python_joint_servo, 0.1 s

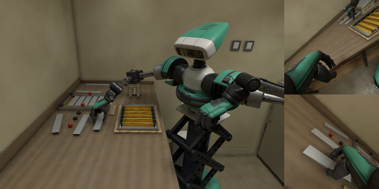R joints 71 54 -65 108 39 -88 78, 567 -247 19, 1 1 -100, 87 -49 0, 32, tips 15 24 124, 24 71 126, 6 71 125, -10 40 65, -21 39 59. L joints 96 115 -60 140 113 -70 0, 327 310 194, -1 0 -100, -88 48 1, 16, tips 15 -31 125, 23 -61 126, 7 -62 126, -10 -40 66, -21 -39 59. Torso joints 212. Base. Camera 850 684 573, -49 -79 -38, -86 52 3
right.servo_j([1.240, 0.941, -1.137, 1.883, 0.676, -1.531, 1.355])
right.gripper.move(0.032)
right.move_thumb(0.015, 0.024, 0.124)
right.move_index(0.024, 0.071, 0.126)
right.move_middle(0.006, 0.071, 0.125)
right.move_ring(-0.010, 0.040, 0.065)
right.move_little(-0.021, 0.039, 0.059)
left.servo_j([1.674, 2.009, -1.040, 2.439, 1.969, -1.215, -0.003])
left.gripper.move(0.016)
left.move_thumb(0.015, -0.031, 0.125)
left.move_index(0.023, -0.061, 0.126)
left.move_middle(0.007, -0.062, 0.126)
left.move_ring(-0.010, -0.040, 0.066)
left.move_little(-0.021, -0.039, 0.059)
torso.move(0.212)
base.move(0.000, 0.000, 0.000)

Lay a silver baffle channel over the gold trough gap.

right.servo_j([1.258, 0.943, -1.121, 1.894, 0.695, -1.558, 1.344])
right.gripper.move(0.017)
right.move_thumb(0.016, 0.035, 0.122)
right.move_index(0.023, 0.064, 0.124)
right.move_middle(0.006, 0.066, 0.123)
right.move_ring(-0.010, 0.040, 0.062)
right.move_little(-0.020, 0.040, 0.056)
left.servo_j([1.675, 2.010, -1.040, 2.440, 1.970, -1.215, -0.003])
left.move_little(-0.021, -0.039, 0.058)
